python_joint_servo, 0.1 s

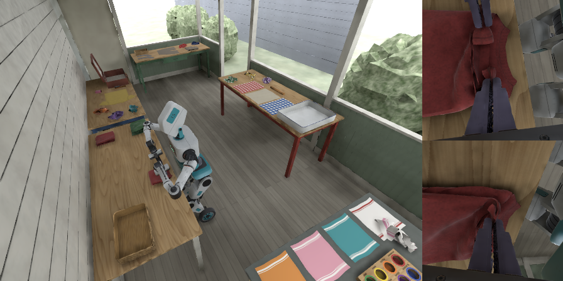R joints 86 51 -91 135 -80 64 -7, 268 -62 59, -17 44 -88, -98 1 20, 4. L joints 77 44 -80 132 97 -75 -2, 268 52 57, -19 -37 -91, -98 1 20, 3. Torso joints 283. Base. Camera 404 1414 1506, -32 -70 -64, -89 45 -5
right.servo_j([1.501, 0.897, -1.581, 2.353, -1.398, 1.125, -0.119])
right.gripper.move(0.004)
left.servo_j([1.352, 0.775, -1.401, 2.308, 1.685, -1.315, -0.041])
left.gripper.move(0.003)
torso.move(0.283)
base.move(0.000, 0.000, 0.000)

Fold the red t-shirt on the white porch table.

right.servo_j([1.457, 0.900, -1.610, 2.348, -1.445, 1.100, -0.132])
right.gripper.move(0.003)
left.servo_j([1.312, 0.777, -1.431, 2.305, 1.635, -1.293, -0.052])
left.gripper.move(0.001)
